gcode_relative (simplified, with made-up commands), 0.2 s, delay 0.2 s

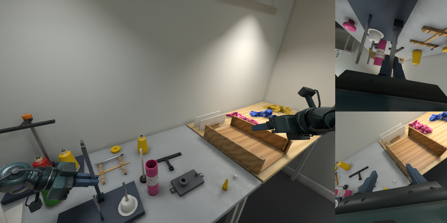R 482 -401 317, 80 0 -61, -1 -100 -1, 80. L 468 229 135, 33 -75 -57, 92 40 0, 12. Base. Head -5 24. Camera 118 -10 559, 91 -8 -41, -9 -100 0

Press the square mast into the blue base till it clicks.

T2 G91 G1 X-0.1 Y0.1 Z9.4 A0.0 B0.0 C0.0 S0.0
